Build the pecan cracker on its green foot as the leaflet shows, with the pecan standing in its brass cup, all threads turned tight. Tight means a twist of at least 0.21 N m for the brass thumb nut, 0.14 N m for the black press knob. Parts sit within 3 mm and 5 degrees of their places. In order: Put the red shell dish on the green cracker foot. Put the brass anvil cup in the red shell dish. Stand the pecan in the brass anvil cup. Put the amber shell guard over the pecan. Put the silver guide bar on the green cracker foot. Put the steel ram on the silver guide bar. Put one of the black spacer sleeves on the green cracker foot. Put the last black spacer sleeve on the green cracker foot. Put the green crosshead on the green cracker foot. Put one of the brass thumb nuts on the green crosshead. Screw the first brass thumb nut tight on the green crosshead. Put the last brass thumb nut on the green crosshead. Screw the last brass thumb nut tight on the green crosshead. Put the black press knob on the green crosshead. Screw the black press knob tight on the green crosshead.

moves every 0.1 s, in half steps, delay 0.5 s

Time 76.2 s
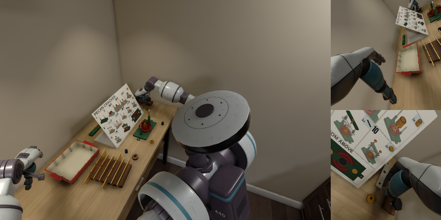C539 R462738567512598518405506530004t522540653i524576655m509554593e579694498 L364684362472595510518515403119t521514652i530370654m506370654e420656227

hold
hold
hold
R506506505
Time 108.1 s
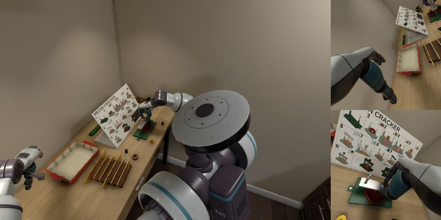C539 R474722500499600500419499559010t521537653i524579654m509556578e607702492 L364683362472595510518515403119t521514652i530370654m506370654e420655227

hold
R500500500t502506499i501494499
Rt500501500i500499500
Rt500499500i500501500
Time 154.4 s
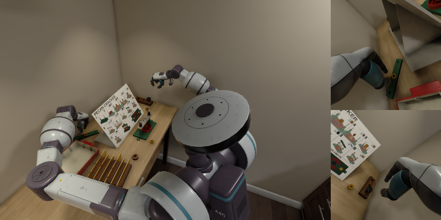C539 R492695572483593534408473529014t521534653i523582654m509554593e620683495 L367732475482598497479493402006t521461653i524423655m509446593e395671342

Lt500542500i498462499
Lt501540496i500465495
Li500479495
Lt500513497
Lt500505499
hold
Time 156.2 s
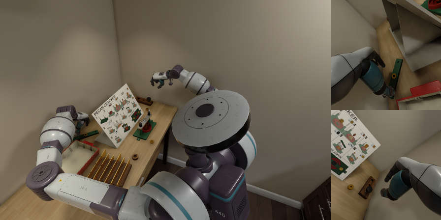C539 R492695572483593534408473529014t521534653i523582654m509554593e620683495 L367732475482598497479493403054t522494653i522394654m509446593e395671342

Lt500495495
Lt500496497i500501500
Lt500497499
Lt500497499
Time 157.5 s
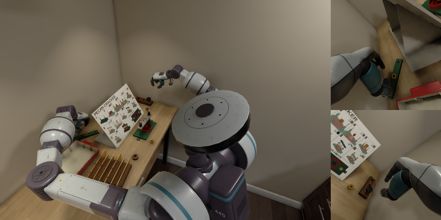C539 R492695572483593534408473529014t521534653i523582654m509554593e620683495 L367732475483598498480494402023t524472633i525412635m509445593e395671342

L498526502507470485500e501520486
L498524502507474487500
L498520502507480489500
L498514500505486492500
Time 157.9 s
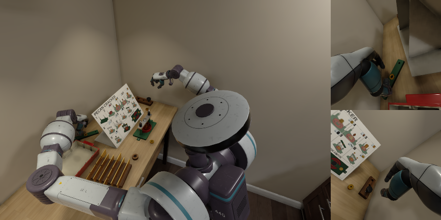C539 R492695571483593534408473529014t521534653i523582654m509554593e620683495 L367737475493600499499499400023t524472633i525411635m509446593e395674341

hold
hold
hold
hold
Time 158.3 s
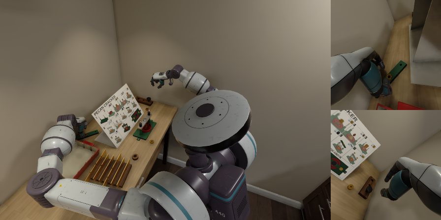C539 R492695572483593534408473529014t521534653i523582654m509554593e620683495 L367742476505600504520503402023t524472633i525411635m509446593e395677339

L500516502500488502500
L502532502500478502500
L504538502498476502500
L502532502498476504500
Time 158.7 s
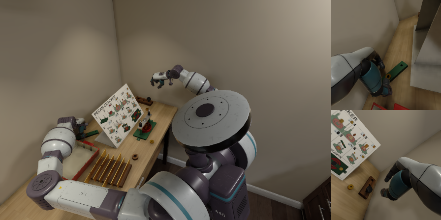C539 R492695572483593534408473529014t521534653i523582654m509554593e620683495 L367744476508599507526504404023t524472633i525411635m509446593e395679338

L500530500500478504500e500498504
L500528498500482504500e502502502
L500514500
hold
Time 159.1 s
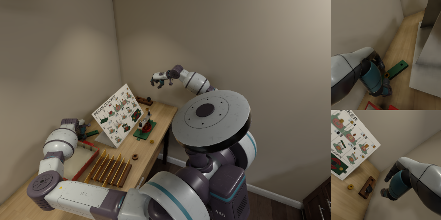C539 R492695571483593534408473529014t521534653i523582654m509554593e620683495 L367748477506600507536504407023t524472633i525411635m509446593e395679337

L500504500
hold
Lt501499500i500502500
Lt500495500i500505500
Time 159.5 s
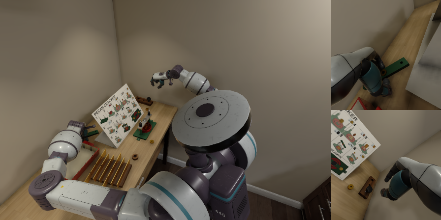C539 R492695572483593534408473529014t521534653i523582654m509554593e620683495 L367754477503600507550504413023t523472633i525411635m509446593e396680338

Lt501492500i501508500
Lt500494501i500500501
Lt500498500i500502499m500500498
Lt501495498i501506497m500501496
Lt501490496i502512495
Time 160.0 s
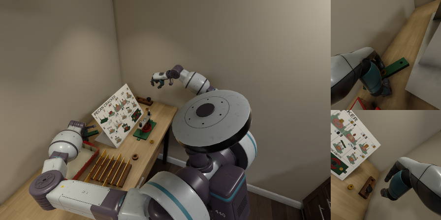C539 R492695571483593534408473529014t521534653i523582654m509554593e620683495 L367754477503600507550504413022t524472633i525412635m509446593e396680339

Lm500500496
Lt501488496i502512496m500500496
Lt501487496i502512496m500500496
Lm500500496
Lm500500496
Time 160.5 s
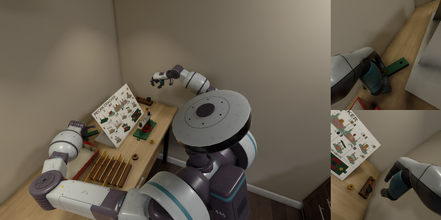C539 R492695571483593534408473529014t521534653i523582654m509554593e620683495 L367754477503600507550504413014t524466632i526417635m509446591e396680338

Li502513495m500500496
L500502500
L500498500m500499497
L500494500500502500500
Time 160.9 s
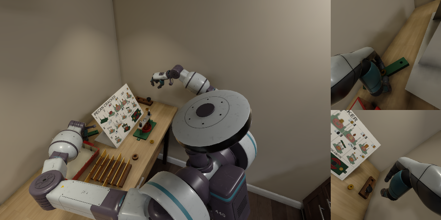C539 R492695571483593534408473529014t521534653i523582654m509554593e620683495 L367754477503600507550504413013t524465632i526418635m509446586e396680339

L502488498502506498500
L502480496502510496500m500499498
L503476494503512494500
L503476494505510494500
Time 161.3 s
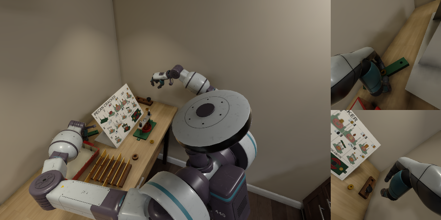C539 R492695571483593534408473529014t521534653i523582654m509554593e620683495 L367754477503600507550504413013t524465633i526418635m509446582e396680338

L502482496502506496500
hold
hold
hold
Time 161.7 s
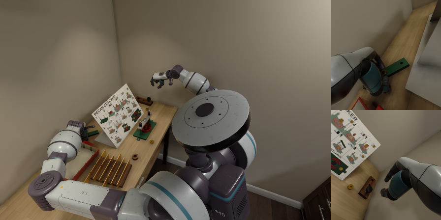C539 R492695572483593534408473529014t521534653i523582654m509554593e620683495 L367753476504600507547504412013t524465633i526419635m509445580e396680337

hold
hold
L502494498
hold
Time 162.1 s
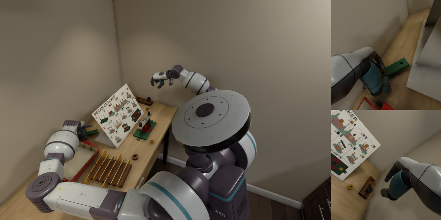C539 R492695572483593534408473529014t521534653i523582654m509554593e620683495 L368750476508599508542504409013t524465633i526419635m509444578e395679336

hold
hold
L507478495502508496500
L513458487503516492500
L516444481503520490500
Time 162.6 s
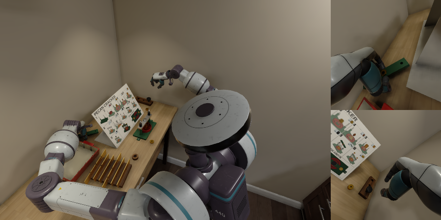C539 R492695572483593534408473529014t521534653i523582654m509554593e620683495 L368750476508599508542504409013t524465633i526419635m509444578e395679336

L518440478503520490500e490484475
L519442470503520492500e489482469
L518446457503518494500e490484457
L518452435497510506500e486472432
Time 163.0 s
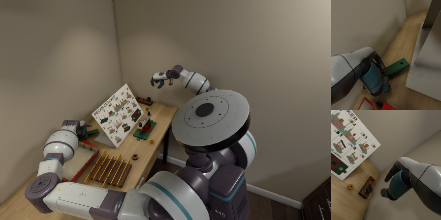C539 R492695572483593534408473529014t521534653i523582654m509554593e620683495 L369747475510599509538504408013t524465633i526419635m509444578e395679335

L518458415495502516500e486466412
L519460403494500520500e489464403
L521454404496500520500e493462403
L537456409494496518500e498466411
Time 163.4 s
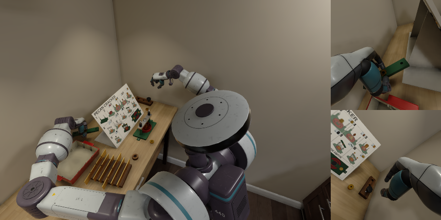C539 R492695572483593534408473529014t521534653i523582654m509554593e620683495 L373736469516598509524504403013t524465633i526419635m509444578e393676329

L553452423495490514500e501468426
L568446440495482508500e501468442
L579448451496476502500e502474462
L586446464498476500500e502478482
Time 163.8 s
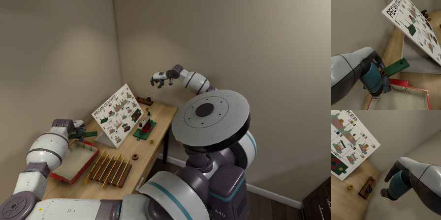C539 R492695572483593534408473529014t521534653i523582654m509554593e620683495 L376727451505600506522505403013t524465633i526419635m509444578e390670312

L591448476498476498500e500480504
L595456497498478498500e495482530
L597464519498478500500e492484562
L592476543498474498500e493490594
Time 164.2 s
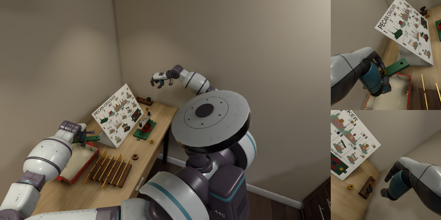C539 R492695571483593534408473529014t521534653i523582654m509554593e620683495 L388717436495600504531505405013t524465633i526419635m509444578e390663295

L587484560500472496500e497494614
L580492572500472496500e502496627
L575498575500474498500e510500633
L573496579502476498500e520500634
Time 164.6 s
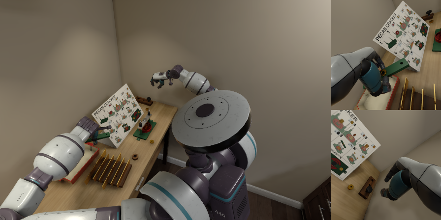C539 R492695571483593534408473529014t521534653i523582654m509554593e620683495 L407707432495600503547505412013t524465633i526419635m509444578e390659294

L573498579502478498500e526500629
L571500579502480498500e533502624
L571500579502480498500e539504620
L571498579502480498500e545502617
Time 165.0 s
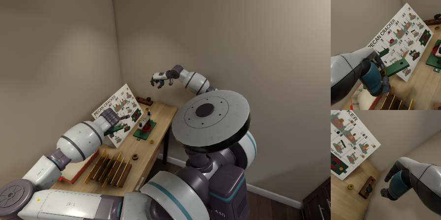C539 R492695572483593534408473529014t521534653i523582654m509554593e620683495 L424705443497600503562504422013t524465633i526419635m509444578e389658316

L571500579502480498500e552502613
L571500579502480498500e556504608
L569500577504480498500e561504602
L562498568504482498500e558502588
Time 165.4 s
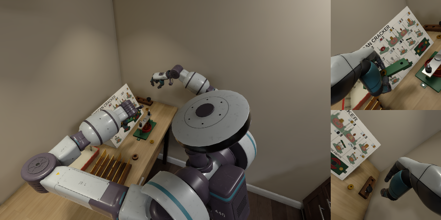C539 R492695572483593534408473529014t521534653i523582654m509554593e620683495 L441706462499600504576503435013t524465633i526419635m509444578e395659344

L553498557502482500500e555500575
L542498546502482498500e547484561
L535500537504484498500e540468548
L531504533502490500500e535478539
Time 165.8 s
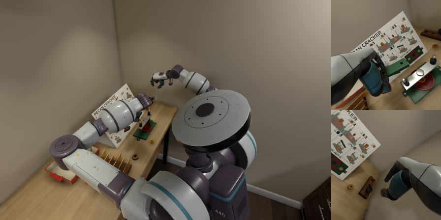C539 R492695572483593534408473529014t521534653i523582654m509554593e620683495 L455707477501600504584502446013t524465633i526419635m509444578e406660369

L531508533e533496535
L526520526e526508526
L516520518502500500500e517510516
L507514507e506508505
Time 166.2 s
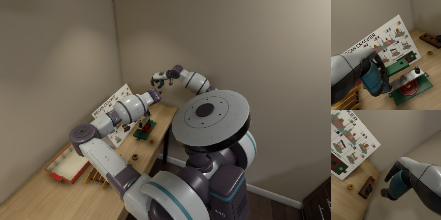C539 R492695572483593534408473529014t521534653i523582654m509554593e620683495 L467708492502600506592501460013t524465633i526419635m509444578e418660386

hold
hold
hold
hold
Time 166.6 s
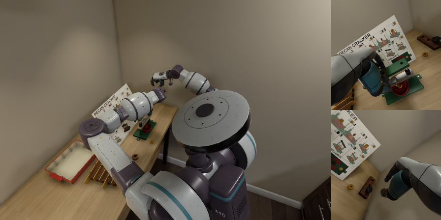C539 R492695572483593534408473529014t521534653i523582654m509554593e620683495 L474711498501600506593501463013t524465633i526419635m509444578e426658394

L502500502498500500500
L502504502496498498500
L502506500496498498500
L502504500
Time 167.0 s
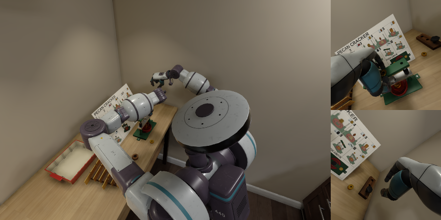C539 R492695571483593534408473529014t521534653i523582654m509554593e620683495 L474713499501600507593501463013t524465633i526419635m509444578e427659395

L502504500t503487494i502512495
L500504498
L500504498
L500504500
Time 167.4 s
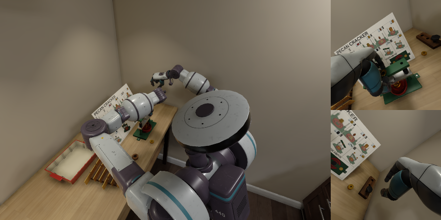C539 R492695572483593534408473529014t521534653i523582654m509554593e620683495 L474714499502600505593500464013t524465633i526419635m509444578e427659395

L500506500
L500508500
L500508498
L500496500
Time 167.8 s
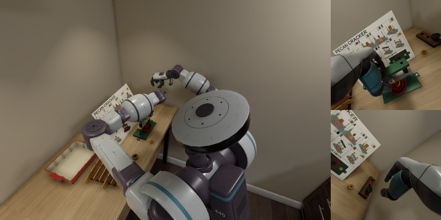C539 R492695572483593534408473529014t521534653i523582654m509554593e620683495 L474716499502600505593500464013t525465633i526419635m509444578e427661395

L500496500
hold
hold
hold
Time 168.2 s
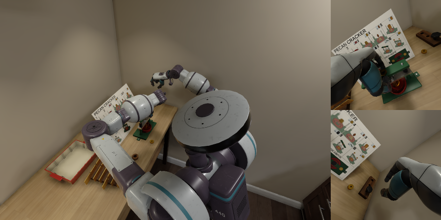C539 R492695572483593534408473529014t521534653i523582654m509554593e620683495 L474717499502600505593500464013t525465633i526419635m509444578e428662395

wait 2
L500496498504500498500
L500496498513500495500
L500498498513500495500
L500502498
L500506500
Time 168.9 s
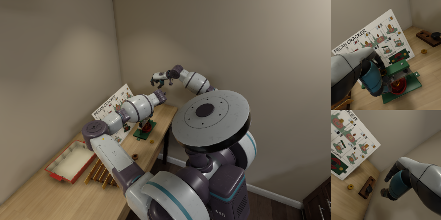C539 R492695572483593534408473529014t521534653i523582654m509554593e620683495 L474717499502600505593500464013t525465633i526418635m509444578e428662395

L500496500
hold
hold
hold
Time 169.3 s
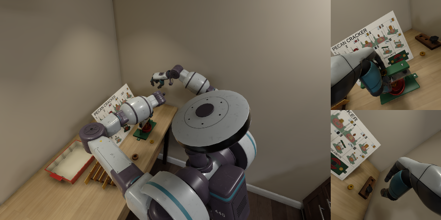C539 R492695572483593534408473529014t521534653i523582654m509554593e620683495 L474717499505599511593500464013t525465633i526418635m509444578e425664393

hold
Lt500487495
hold
L500496498506500499500
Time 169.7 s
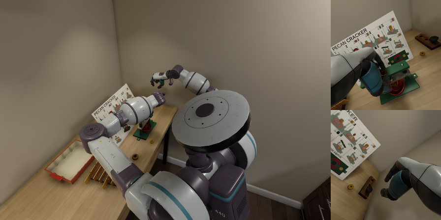C539 R492695572483593534408473529014t521534653i523582654m509554593e620683495 L474717499505599511593500464013t525465633i526419635m509444578e425664393

L500496498513500495500
L500498496513500495500
L500502498
L502506498
L502506500
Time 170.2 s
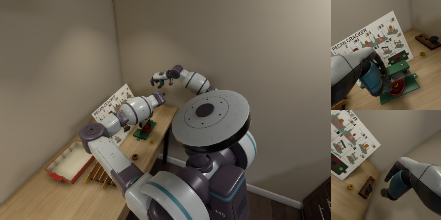C539 R492695572483593534408473529014t521534653i523582654m509554593e620683495 L474717499505599511593500464013t524465633i526418635m509444578e425664393

L500506500
L500506500
L500504498
L500496498
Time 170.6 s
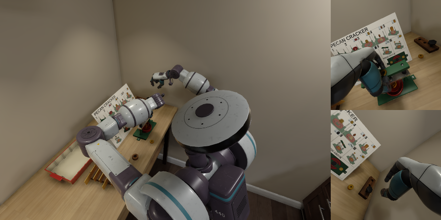C539 R492695571483593534408473529014t521534653i523582654m509554593e620683495 L474718499507598518593500464013t524465633i526418635m509444578e423666390

hold
hold
hold
hold
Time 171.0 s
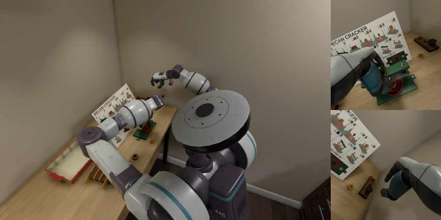C539 R492695572483593534408473529014t521534653i523582654m509554593e620683495 L474719499507598518593500464013t524465633i526418635m509444578e423667390

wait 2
L500494500498500498500
L500492502
L502492502498500500500
hold
L500498498
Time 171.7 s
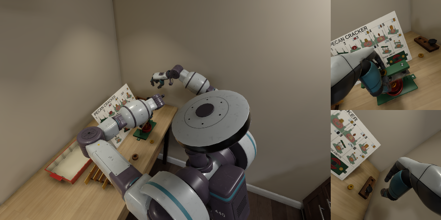C539 R492695572483593534408473529014t521534653i523582654m509554593e620683495 L474719499507598518593500464013t524465633i526418635m509444578e423668390

L500500498
L500502498
L500502500
L500502500
